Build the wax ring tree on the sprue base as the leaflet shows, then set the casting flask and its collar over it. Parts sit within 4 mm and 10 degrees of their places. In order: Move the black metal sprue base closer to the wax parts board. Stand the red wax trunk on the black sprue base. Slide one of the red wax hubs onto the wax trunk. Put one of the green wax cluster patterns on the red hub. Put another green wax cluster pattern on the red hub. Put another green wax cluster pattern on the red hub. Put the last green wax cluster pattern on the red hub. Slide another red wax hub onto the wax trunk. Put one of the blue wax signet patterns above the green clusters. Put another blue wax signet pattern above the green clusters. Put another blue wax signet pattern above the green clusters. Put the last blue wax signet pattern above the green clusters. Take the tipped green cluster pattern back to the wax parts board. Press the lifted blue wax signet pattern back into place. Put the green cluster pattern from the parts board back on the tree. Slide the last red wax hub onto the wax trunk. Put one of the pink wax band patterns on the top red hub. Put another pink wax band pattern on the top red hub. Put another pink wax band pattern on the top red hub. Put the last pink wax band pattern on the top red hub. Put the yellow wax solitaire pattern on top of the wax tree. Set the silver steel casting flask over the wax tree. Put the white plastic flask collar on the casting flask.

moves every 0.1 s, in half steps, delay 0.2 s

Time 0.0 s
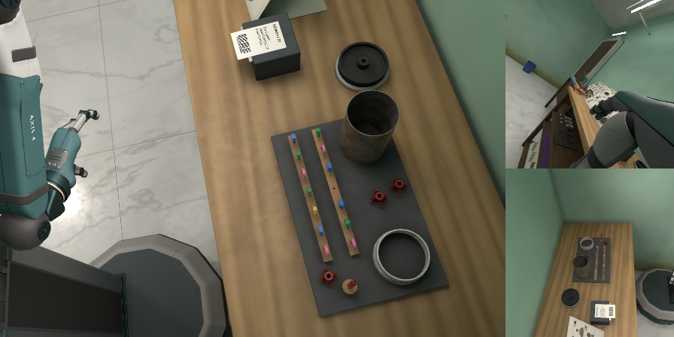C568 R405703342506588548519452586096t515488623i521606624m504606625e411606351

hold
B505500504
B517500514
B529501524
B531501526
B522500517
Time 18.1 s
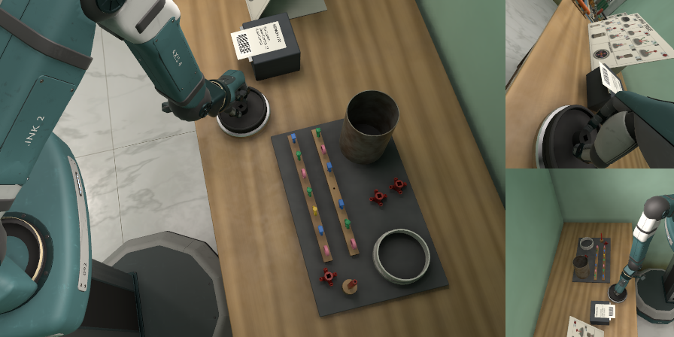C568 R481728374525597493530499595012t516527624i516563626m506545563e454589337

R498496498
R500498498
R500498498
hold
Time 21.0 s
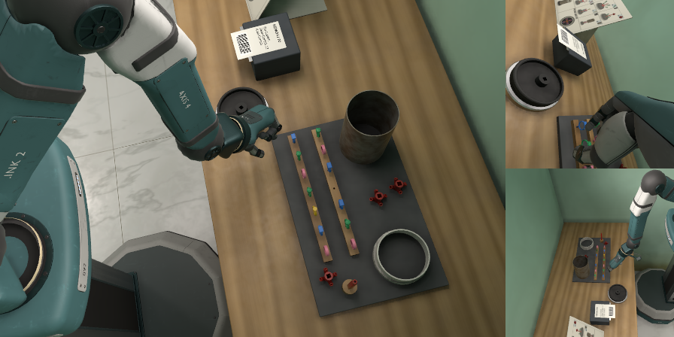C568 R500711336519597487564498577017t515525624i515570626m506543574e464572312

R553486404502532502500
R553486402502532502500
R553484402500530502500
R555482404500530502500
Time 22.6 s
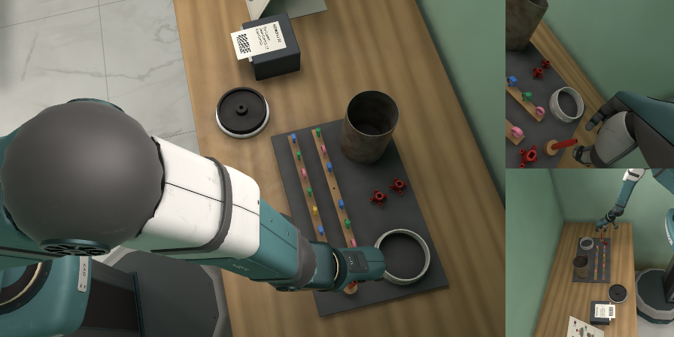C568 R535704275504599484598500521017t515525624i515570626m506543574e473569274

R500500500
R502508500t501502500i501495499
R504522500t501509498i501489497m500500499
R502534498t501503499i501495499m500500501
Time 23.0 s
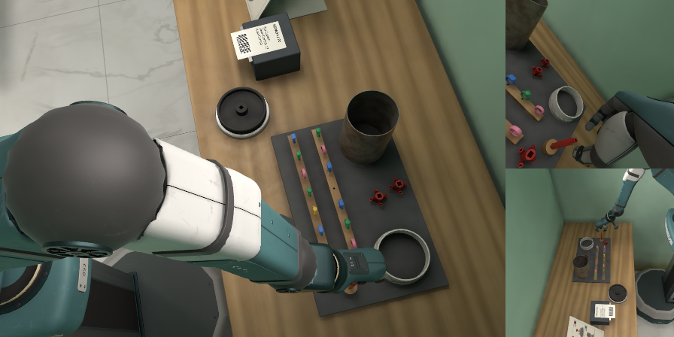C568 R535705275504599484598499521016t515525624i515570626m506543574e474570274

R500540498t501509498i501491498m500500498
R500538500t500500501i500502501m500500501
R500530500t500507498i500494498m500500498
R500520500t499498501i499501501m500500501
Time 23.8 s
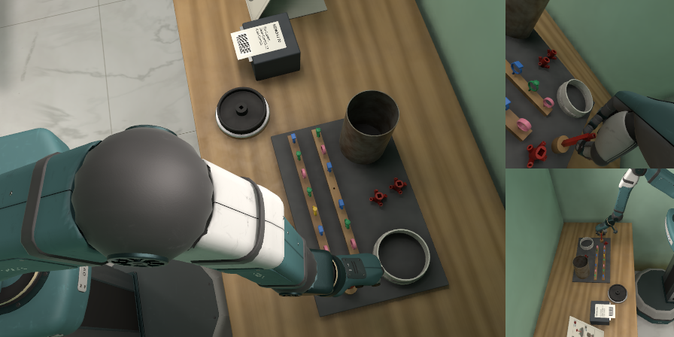C568 R535715275504599484598499521001t516535623i516559624m506543573e480578274

Rt500495501
hold
Rt500503500i500499500
Rt500505500i500497500
hold
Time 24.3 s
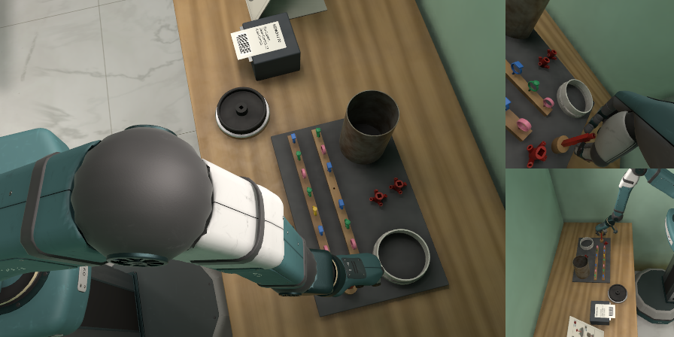C568 R535715275504599484598499521009t515529624i515564625m507543574e480578274

Rt500504500i500496500
Rt500504500i500496500
Rt500504500
Rt500504500i501496500
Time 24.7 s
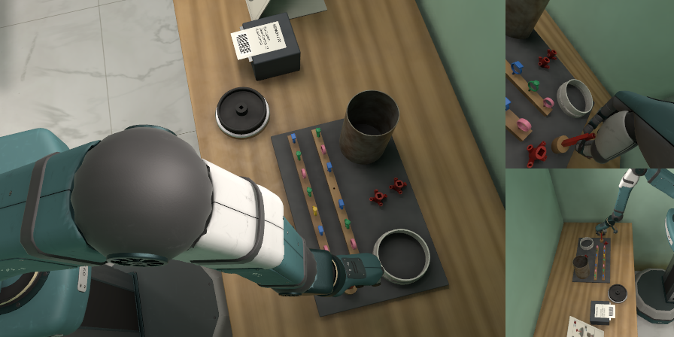C568 R535715275504599484598499521002t515534624i516560625m507543574e480578274

Rt500504500i501496500
Rt500501500i500499500
Rt500504498i500496498m500500499
Rt501508497i501493497m500500497
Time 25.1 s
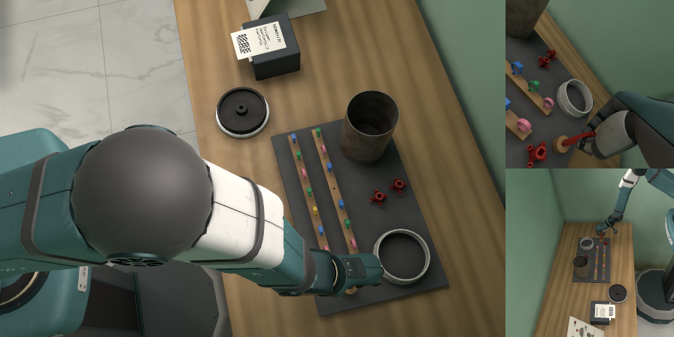C568 R535715275504599484598499521000t515537625i516558626m506543574e480578274

Rt501510496i502491496
Ri501492497m500500497
Rm500500497
R500498500m500500497
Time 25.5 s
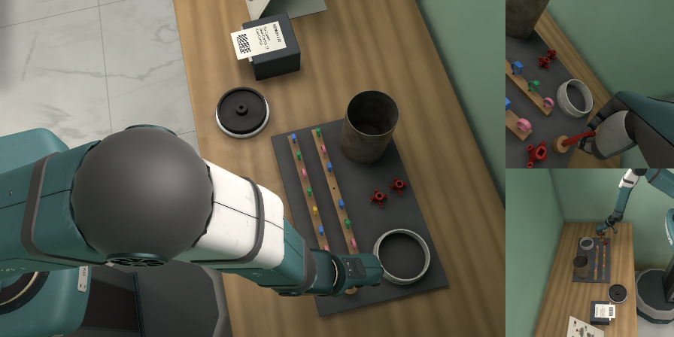C568 R535715275504599484598499521000t515539624i516557625m507544571e480578274

R500494500m500500497
R500488500
R500482500m500500497
R500476500
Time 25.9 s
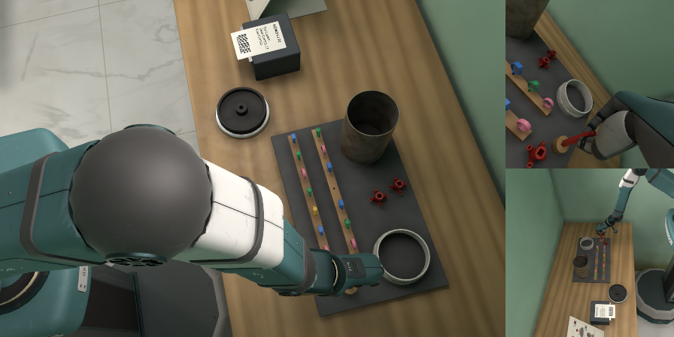C568 R535714275504599484598500521000t515539624i516557625m507544568e479577274

R498474500
R500472500m500500497
R500480500
R500490500
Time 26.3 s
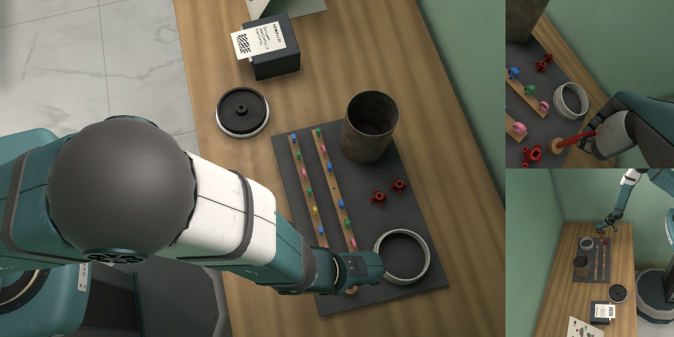C568 R535708275504599484598499521000t515539624i516557625m507544565e476573274

Rm500501499
hold
hold
R495492508
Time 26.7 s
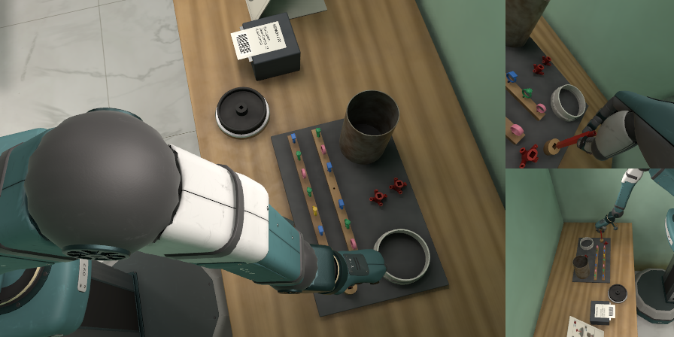C568 R535707275504599484598499521000t515539624i516557625m507545563e476572274

R488480521502498500500
R473474546504494502500
R457476571506490502500
R450480587506488502500
R449486595508486505500
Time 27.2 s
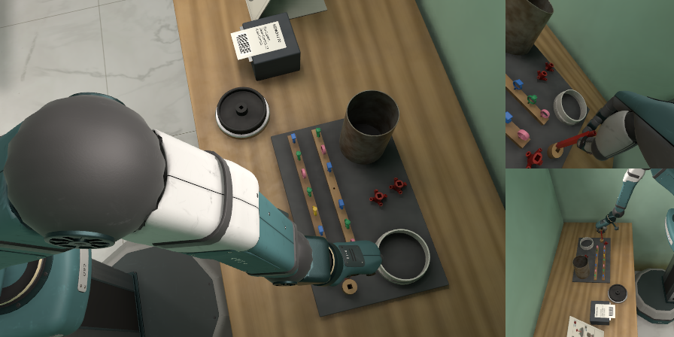C568 R529703284504599486597500525000t515539624i516557625m507545563e471567279

R451490599508486505500
R452494603508486505500
R454496605510486507500
R458498607510486507500
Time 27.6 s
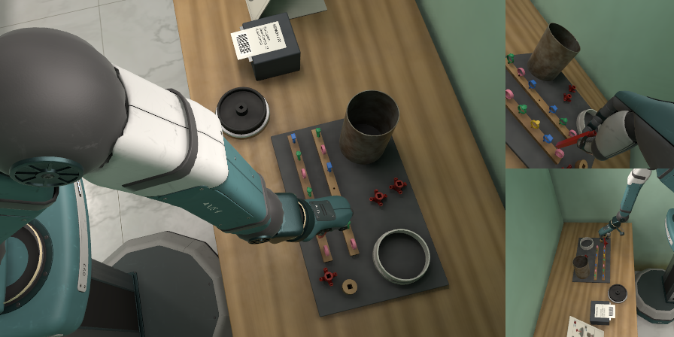C568 R518700304502600492594501535000t515539624i516557625m507545563e466563289

R460502607507486509500
R460504607507486509500
R458504609507488509500
R456504607507488509500
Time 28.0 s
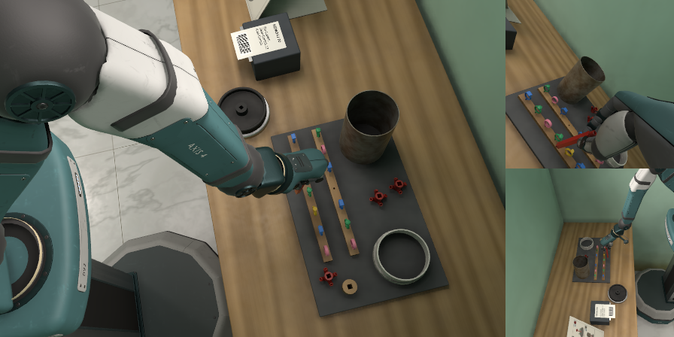C568 R511700324498600496590504543000t515539624i516557625m507545563e462563300

R452504607508486507500
R450502605506486506500
R446504602505486508500
R447506600506486506500
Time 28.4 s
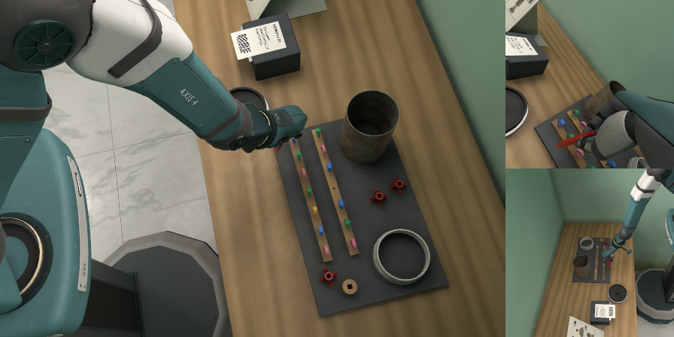C568 R501701346492600501585506552000t515539624i516557625m507545563e457564311

R449508591506488506500
R454510577504490506500
R466514554502492504500
R480516533502496502500
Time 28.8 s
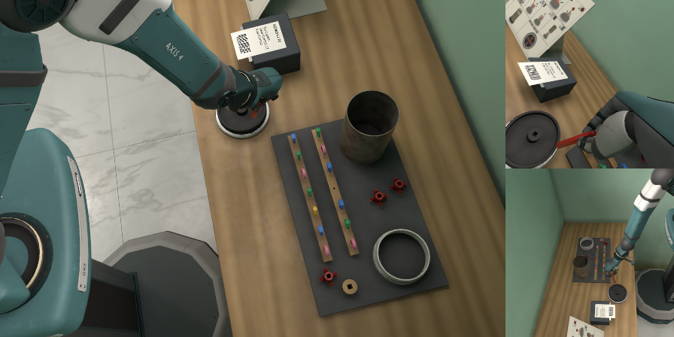C568 R490702365487599502579509560000t515539624i516557625m507545563e452567320

R489512515
R496506506
hold
hold
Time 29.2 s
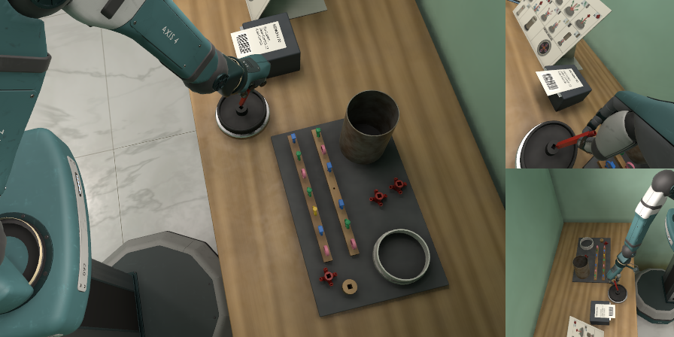C568 R486705371485599503578510562000t515539624i516557625m507545563e452570323

R498504502500498500500
R496512502
R496514502500498498500
R498512502
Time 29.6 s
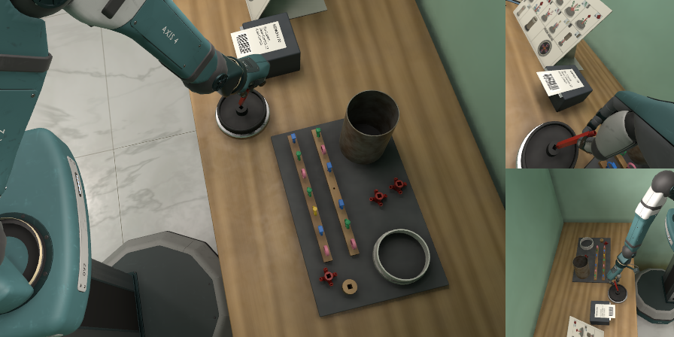C568 R486706371486599502577510563000t515539624i516557625m507545563e452570324

R500508502
R502506500
hold
R502504500
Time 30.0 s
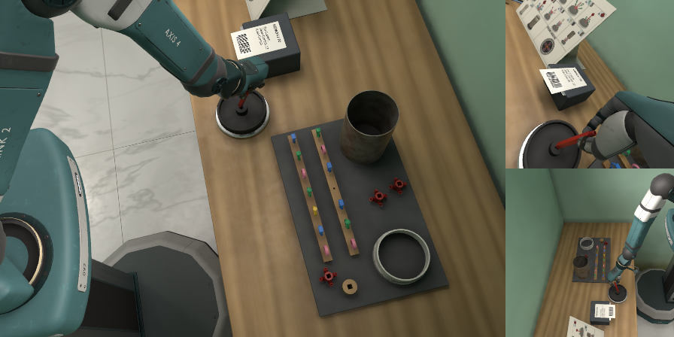C568 R486709372486599503577509564000t515539624i516557625m507545563e453572325

hold
R500502498
R500504498
hold
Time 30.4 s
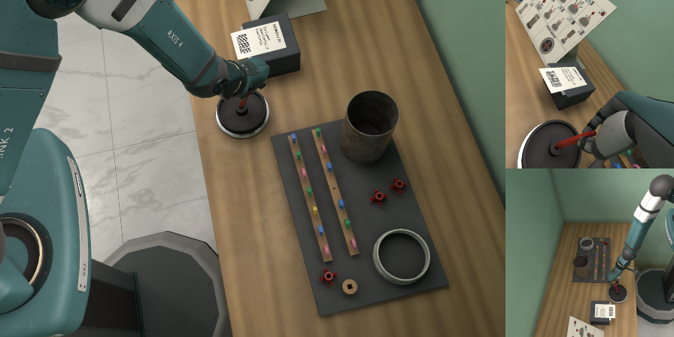C568 R486709372486599503577509564000t515539624i516557625m507545563e453573326

R502502500
hold
hold
hold
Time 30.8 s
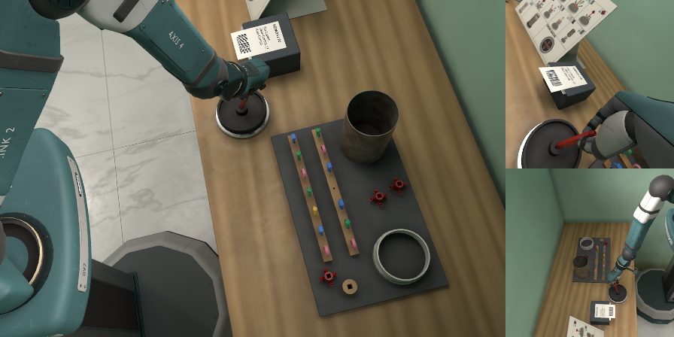C568 R486710372486599502577509563000t515539624i516557625m507545563e453573326

R494500502502498498500
R488498503506500496500
R484498501508500495500
R486498503508500495500
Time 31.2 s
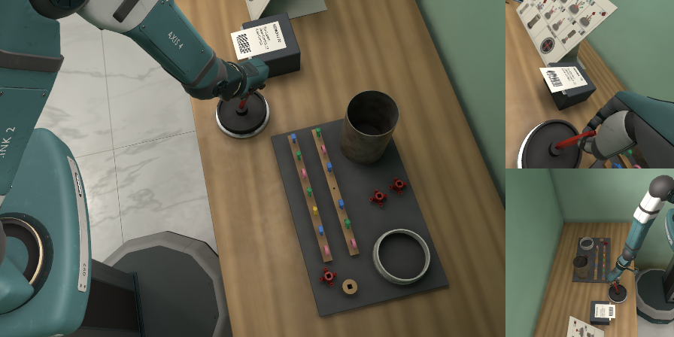C568 R485710372488599504577507564000t515539624i516557625m507545563e453573326

R488500503508500495500
R488502503508500495500
R486504503508500497500
R486504503508500497500
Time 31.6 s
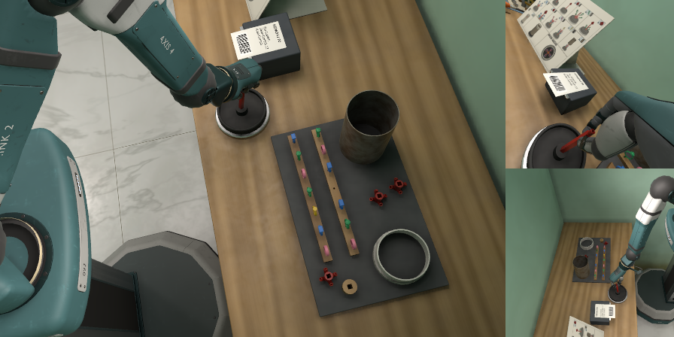C568 R482710373492599511577500564000t515539624i516557625m507545563e452573327

R490506501506500498500
R496508502
R500510500
R500510500
